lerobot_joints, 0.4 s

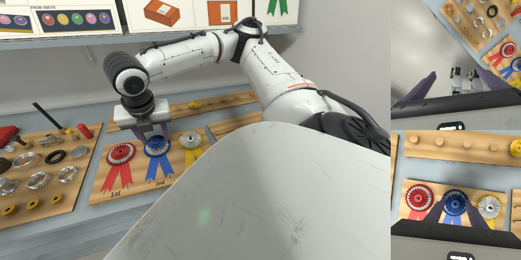R joints 106 47 -99 123 88 -92 112, 415 -210 64, 19 -15 -97, -61 -79 0, 63. L joints 132 44 -99 103 -55 103 -102, 382 198 248, 0 0 -100, 30 -95 0, 128. Torso joints 285. Base. Head -52 46. Camera 120 -63 415, 43 -55 -72, -78 -62 0
{"right_j1.pos": 106.5, "right_j2.pos": 47.4, "right_j3.pos": -99.3, "right_j4.pos": 123.1, "right_j5.pos": 87.8, "right_j6.pos": -91.6, "right_j7.pos": 112.2, "right_grip.pos": 49, "left_j1.pos": 132.3, "left_j2.pos": 44.3, "left_j3.pos": -98.8, "left_j4.pos": 103.2, "left_j5.pos": -55.4, "left_j6.pos": 103.2, "left_j7.pos": -101.6, "left_grip.pos": 100, "t1.pos": 285.1, "forward.pos": 0.0, "left.pos": 0.0, "turn_left.pos": 0.0, "pan.pos": -51.7, "tilt.pos": 45.9}

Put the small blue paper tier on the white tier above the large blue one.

{"right_j1.pos": 106.1, "right_j2.pos": 47.3, "right_j3.pos": -99.5, "right_j4.pos": 123.1, "right_j5.pos": 87.5, "right_j6.pos": -91.4, "right_j7.pos": 112.2, "right_grip.pos": 45, "left_j1.pos": 132.3, "left_j2.pos": 44.3, "left_j3.pos": -98.8, "left_j4.pos": 103.3, "left_j5.pos": -55.4, "left_j6.pos": 103.2, "left_j7.pos": -101.6, "left_grip.pos": 100, "t1.pos": 285.1, "forward.pos": -0.1, "left.pos": -0.1, "turn_left.pos": 0.0, "pan.pos": -51.6, "tilt.pos": 45.8}
